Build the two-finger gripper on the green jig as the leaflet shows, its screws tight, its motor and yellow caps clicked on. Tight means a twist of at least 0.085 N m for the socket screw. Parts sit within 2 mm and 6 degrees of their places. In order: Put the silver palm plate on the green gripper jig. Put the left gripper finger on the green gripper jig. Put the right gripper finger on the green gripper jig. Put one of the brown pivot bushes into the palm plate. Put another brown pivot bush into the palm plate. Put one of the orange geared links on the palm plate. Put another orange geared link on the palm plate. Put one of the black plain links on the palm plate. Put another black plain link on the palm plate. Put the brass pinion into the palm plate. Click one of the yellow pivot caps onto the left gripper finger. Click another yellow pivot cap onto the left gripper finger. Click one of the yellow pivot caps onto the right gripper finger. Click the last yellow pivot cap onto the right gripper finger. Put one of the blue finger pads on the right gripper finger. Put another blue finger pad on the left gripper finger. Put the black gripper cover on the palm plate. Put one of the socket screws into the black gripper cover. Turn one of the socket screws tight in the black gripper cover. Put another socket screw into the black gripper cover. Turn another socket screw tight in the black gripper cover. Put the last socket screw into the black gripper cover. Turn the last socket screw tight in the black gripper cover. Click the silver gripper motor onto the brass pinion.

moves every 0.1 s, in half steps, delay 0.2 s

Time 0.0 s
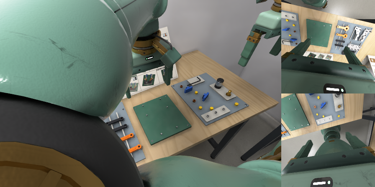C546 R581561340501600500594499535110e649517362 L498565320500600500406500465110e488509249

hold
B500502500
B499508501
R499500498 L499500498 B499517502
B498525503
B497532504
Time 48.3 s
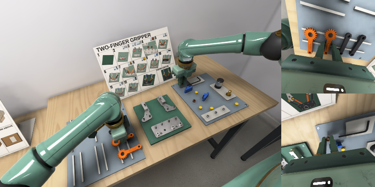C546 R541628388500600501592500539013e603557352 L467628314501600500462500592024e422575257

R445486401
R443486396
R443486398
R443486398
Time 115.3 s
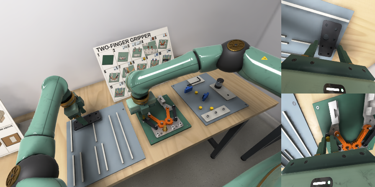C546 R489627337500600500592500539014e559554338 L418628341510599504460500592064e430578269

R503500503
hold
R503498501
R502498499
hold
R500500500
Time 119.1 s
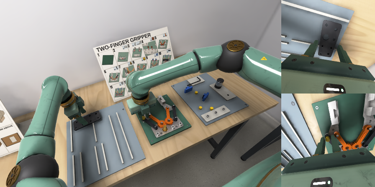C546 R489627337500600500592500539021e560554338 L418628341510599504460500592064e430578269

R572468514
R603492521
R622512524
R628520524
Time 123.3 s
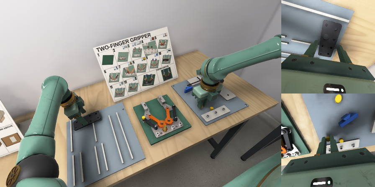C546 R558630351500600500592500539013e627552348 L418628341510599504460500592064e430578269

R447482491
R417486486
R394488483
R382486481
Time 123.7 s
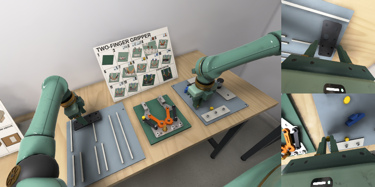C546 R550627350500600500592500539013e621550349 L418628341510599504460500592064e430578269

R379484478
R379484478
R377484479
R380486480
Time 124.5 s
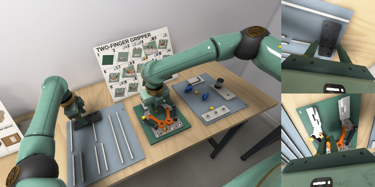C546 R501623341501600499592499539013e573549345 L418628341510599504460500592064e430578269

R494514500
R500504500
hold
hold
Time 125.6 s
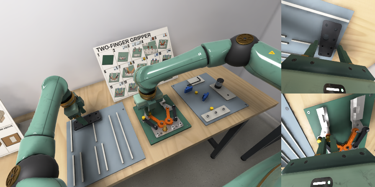C546 R496626341500600501592500540013e567552342 L418628341510599504460500592064e430578269

R502500499
hold
R500502500
R500512500
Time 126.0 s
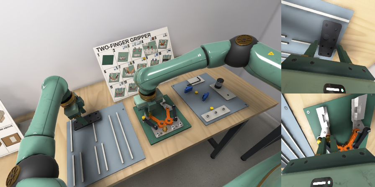C546 R496627341500600501592500540013e567553342 L418628341510599504460500592064e430578269

R502520499
R500516500
hold
hold
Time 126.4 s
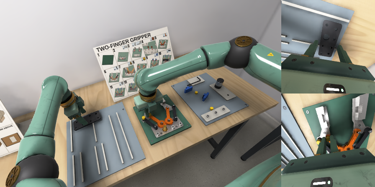C546 R496628341499600501592500540013e566554342 L418627341510599504460500592064e430578269

R500504500
R500494500
R500492500
hold
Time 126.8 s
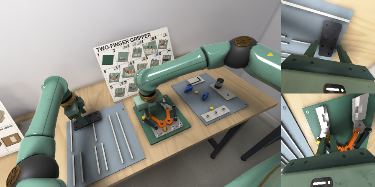C546 R496628341500600501592500540013e566554342 L418628341510599504460500592064e430578269

hold
R500496500
hold
hold
hold
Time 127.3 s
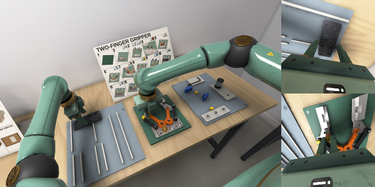C546 R496628341500600501592500540013e566554342 L418628341510599504460500592064e430578269

R500502500
R500506500
hold
R500500500500500500514
R500500500500500500508
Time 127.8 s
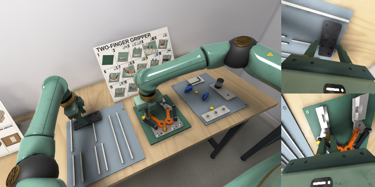C546 R496628341500600501592500540013e566554342 L418628341510599504460500592064e430578269

R502498499
R502480499
R504460500
R522452511
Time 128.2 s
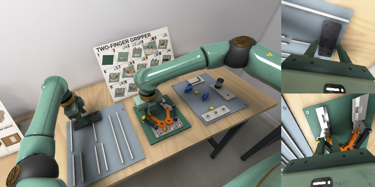C546 R496628341500600501592500540021e566554342 L418628341510599504460500592064e430578269

R547458524500500500503
R577478542
R600498555e593488532
R612512563
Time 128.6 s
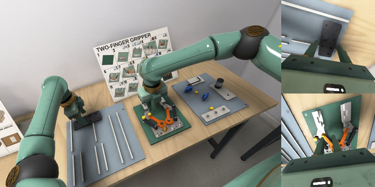C546 R503619345500600501592500540024e572548344 L418628341511599504460500592064e430578269

R614518564
R614522562
R614520562
R614520562
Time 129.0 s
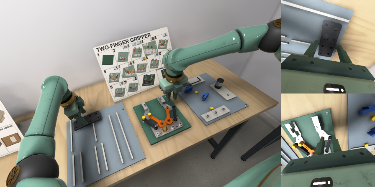C546 R526622358499600501592500540024e594548350 L418628341511599504460500592064e430578269

R613520560
R602518554
R585518545
R555520529
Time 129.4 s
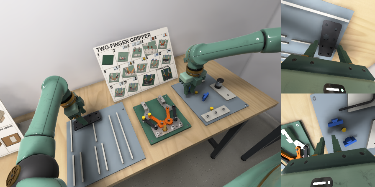C546 R550626371499600501592500540024e615552350 L418628341510599504460500592064e430578269

R526518515
R509512505
hold
hold
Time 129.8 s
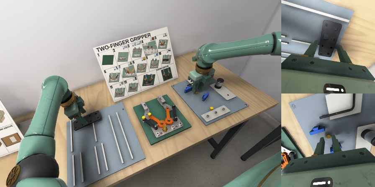C546 R559630377500600501592500540024e624555349 L418628341510599504460500592064e430578269

hold
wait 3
R501508497
R501516497
R501518497
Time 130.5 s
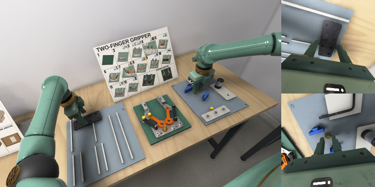C546 R560630377500600501592500540024e624556349 L418628341510599504460500592064e430578269

R500514500
R500508500
hold
hold
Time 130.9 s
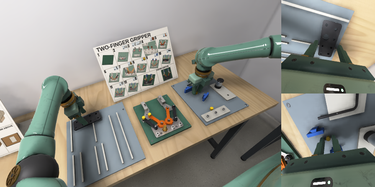C546 R560634377500600501592500540024e624558349 L418628341510599504460500592064e430578269

R500500500500502500476
hold
hold
hold
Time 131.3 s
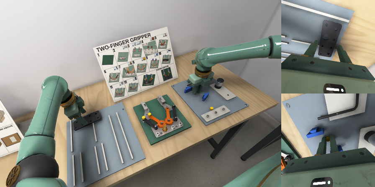C546 R560634377500600501592500539013e624558349 L418628341510599504460500592064e430578269

R501498497
R501490497
R502482499
R500480500
R499482498
hold
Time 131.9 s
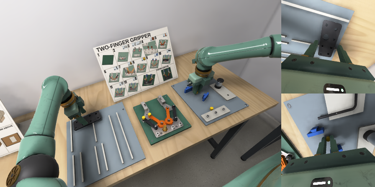C546 R560633377500600501592500539014e624557349 L418628341510599504460500592064e430578269

hold
hold
R493490494
R480480487
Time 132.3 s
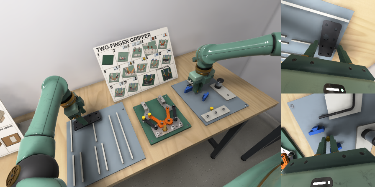C546 R560630376500600501592500539014e624556349 L418628341510599504460500592064e430578269

R453478469
R427482454
R409484442
R400482435e414476507
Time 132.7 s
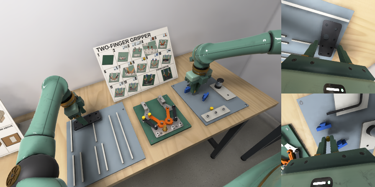C546 R553627372500600501592500539014e621554350 L418628341510599504460500592064e430578269

R398482434
R400482435
R411488441
R427496452
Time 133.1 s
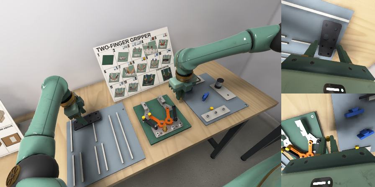C546 R531624359501600501592499539014e604549351 L418628341510599504460500592064e430578269

R456508470
R481516486
R496514495
hold
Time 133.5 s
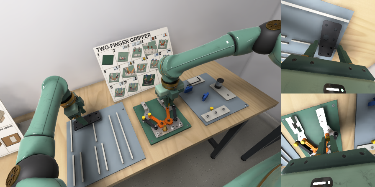C546 R518624350500600501592499539014e589548349 L418628341510599504460500592064e430578269

hold
hold
hold
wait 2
R500506500
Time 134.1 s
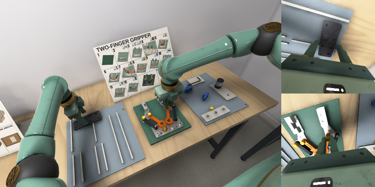C546 R518625350500600501592500539014e588550349 L418628341510599504460500592064e430578269

R501512502500498500500
R500510500
hold
R500500500500500500500
hold
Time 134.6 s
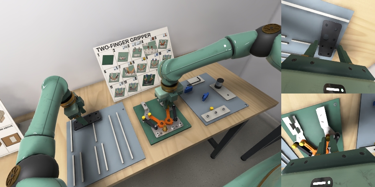C546 R518627350500600500592500540014e588551350 L418628341510599504460500592064e430578269

R500502500
R500510500
R500520500
R500516500
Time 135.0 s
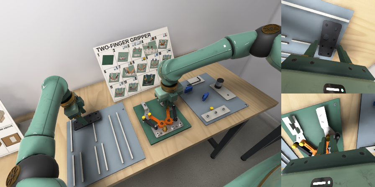C546 R518627350500600500592500540014e588551349 L418628341510599504460500592064e430578269

hold
hold
hold
R501502502
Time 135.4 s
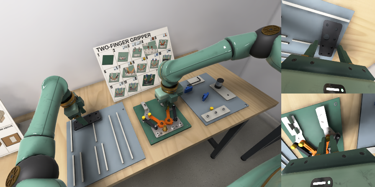C546 R518628350500600501592500540014e588552349 L418627341510599504460500592064e430578269

R501492502
R500490500
R500492500
hold
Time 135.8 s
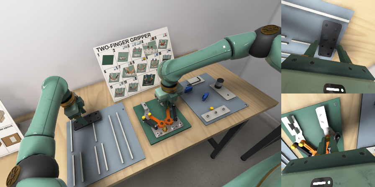C546 R518628350500600500592500540014e588552350 L418628342510599504460500592064e430578269

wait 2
R500502500
R500506500
hold
R500500500500500500514
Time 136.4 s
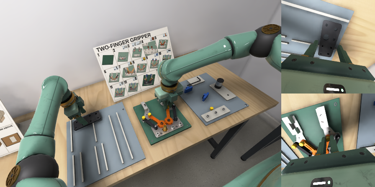C546 R518628350500600500592500540014e588551350 L418628341510599504460500592064e430578269

R501500502500500500507
R500500500
hold
R501496497
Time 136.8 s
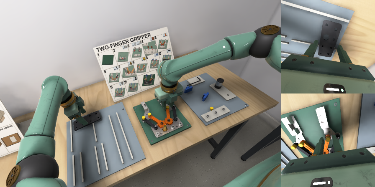C546 R518628350500600500592500540021e588552350 L418628341510599504460500592064e430578269

R501480497
R504464498
R519456499
R540458499500500500504
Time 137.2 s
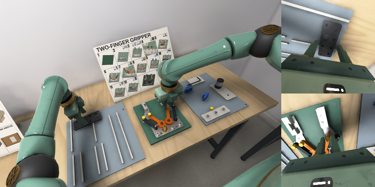C546 R518627350500600500592500540021e588551349 L418628341510599504460500592064e430578269

R575478498
R603500499
R617516500
R620524499
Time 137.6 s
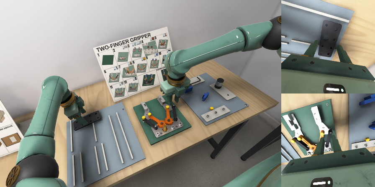C546 R526619350500600501592500540025e597545350 L418628341511599504460500592064e430578269

R620528497
R618528498
R605526498
R584524499
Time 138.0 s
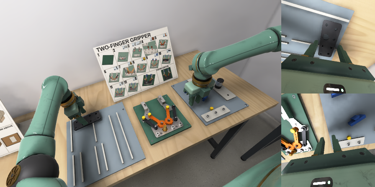C546 R551623350500600501592500540025e621548349 L418628341511599504460500592064e430578269

R553522498
R525520498
R510514498
hold
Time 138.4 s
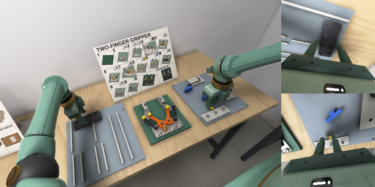C546 R569629350500600500592500540025e638552343 L418628341510599504460500592064e430578269

hold
hold
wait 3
R500506500
R500516500500502500500
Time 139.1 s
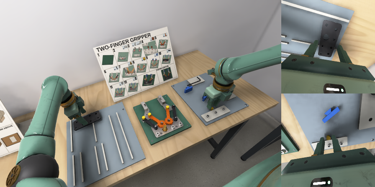C546 R570630350500600500592500540025e639553343 L418628341510599504460500592064e430578269

R500518500
R500514500
R500508500
hold
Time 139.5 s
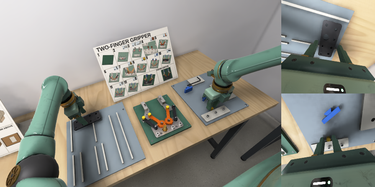C546 R570633350500600500592500539025e638554343 L418628341510599504460500592064e430578269

hold
R501498497500500500475
hold
hold
R500500500
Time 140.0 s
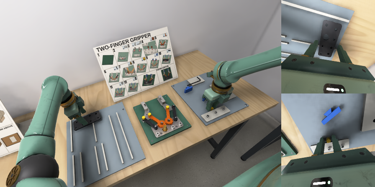C546 R570634350500600500592500539025e638555344 L418628341510599504460500592064e430578269

R500498500
R500490500
R500482500
R499480498
R501484497
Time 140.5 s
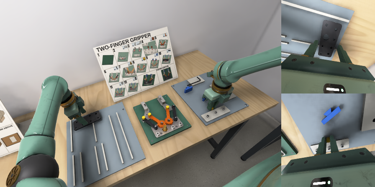C546 R570633350500600500592500539014e638555343 L418628341510599504460500592064e430578269

R502490499
hold
hold
hold
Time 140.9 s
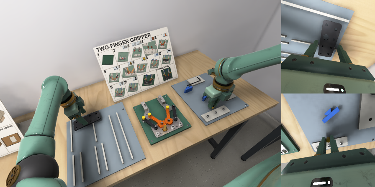C546 R570630350500600500592500539014e639553343 L418628341510599504460500592064e430578269

R491490499
R478482500
R451480502
R424482505
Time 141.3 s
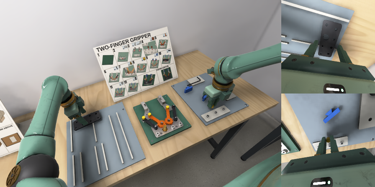C546 R569629350500600500592500539014e638553343 L418628341510599504460500592064e430578269

R401482506
R390482506
R386482507
R388482506
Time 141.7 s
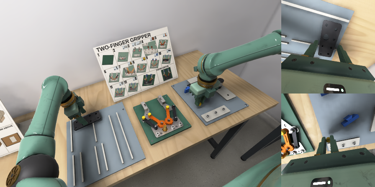C546 R552625351501600500592499539014e624549348 L418628341510599504460500592064e430578269

R405490504501498502500
R424498503
R454510504
R480516504
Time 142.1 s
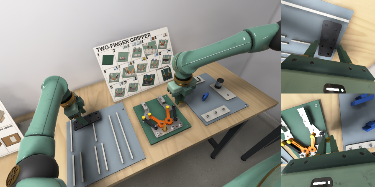C546 R530623353501600500592499539014e601548351 L418628341510599504460500592064e430578269

R496512502
hold
hold
hold
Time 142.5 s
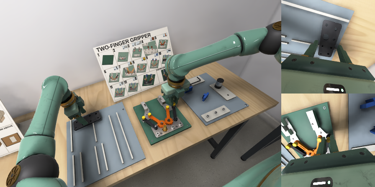C546 R525625353500600500592500539014e595550351 L418628341510599504460500592064e430578269

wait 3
R502506499
R502514499503502501500
hold
hold
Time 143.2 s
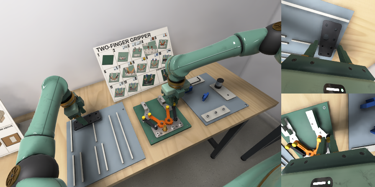C546 R525626353500600500592500539014e595550351 L418628341510599504460500592064e430578269

hold
R500512500
R500522500
R500516500
